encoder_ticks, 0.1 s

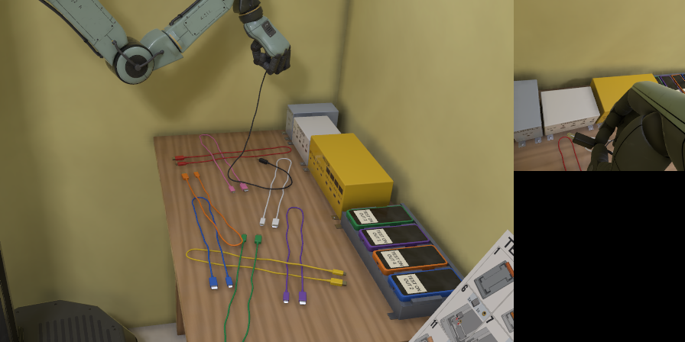R joints -11 30 95 -15 -104 58, 704 102 261, 1 31 -95, 66 -72 -23, 0, tips 22 46 129, 25 64 131, 8 52 86, -13 48 76. Torso joints 753. Base. Camera 123 -1372 830, 31 81 -49, 94 -33 5
1918,2392,3133,1873,870,2706,0,22,46,129,25,64,131,8,52,86,-13,48,76,753,0,0,2048

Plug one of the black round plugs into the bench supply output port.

1914,2406,3127,1869,852,2725,0,23,49,127,26,60,129,8,52,86,-14,48,76,753,0,0,2048
